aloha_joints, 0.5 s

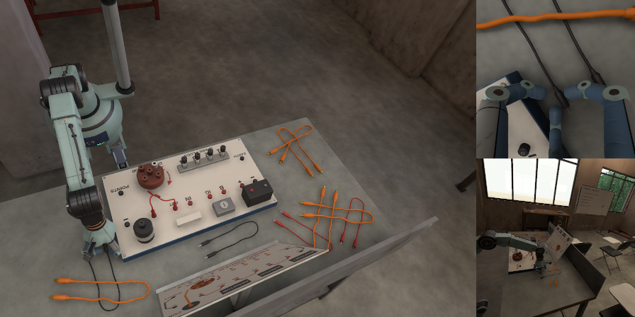R joints 1 41 58 0 60 145, 660 -11 10, 15 -1 -99, -81 -57 -12, 29, tips 0 -23 133, 20 11 133, -20 11 133. Torso joints 128. Base. Camera 1153 115 1047, -52 32 -79, 40 91 10
[0.014, 0.721, 1.011, -0.005, 1.054, 2.525, 0.20, 0.000, -0.023, 0.133, 0.020, 0.011, 0.133, -0.020, 0.011, 0.133, 0.128, 0.000, 0.000, 0.000]

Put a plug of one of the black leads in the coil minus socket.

[0.013, 0.732, 1.022, -0.005, 1.030, 2.526, 0.11, 0.000, -0.018, 0.131, 0.013, 0.008, 0.130, -0.014, 0.008, 0.130, 0.128, 0.000, 0.000, 0.000]
